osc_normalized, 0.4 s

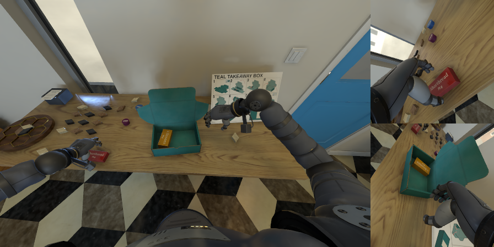R 480 -191 167, 15 -8 -99, 44 90 0, 50, tips 15 14 124, 21 79 125, 4 79 125, -13 80 122, -27 82 109. L 468 417 52, 17 28 -94, -96 25 -10, 77, tips 15 -1 124, 24 -93 126, 6 -93 126, -10 -41 66, -22 -39 60. Base. Head -6 49. Camera 127 -8 614, 65 -7 -76, -11 -99 0

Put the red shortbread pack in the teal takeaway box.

[0.000, 0.000, 0.000, 0.000, 0.000, 0.000, -0.03, 0.000, 0.000, 0.000, 0.000, 0.000, 0.000, 0.000, 0.000, 0.000, 0.000, 0.000, 0.000, 0.000, 0.000, 0.000, 0.009, -0.001, -0.205, 0.001, -0.001, -0.014, -0.31, 0.001, -0.025, 0.000, 0.000, 0.029, 0.000, 0.000, 0.032, 0.000, 0.000, 0.000, 0.000, 0.000, 0.000, 0.000, 0.000, 0.000, 0.000, 0.000, 0.000]
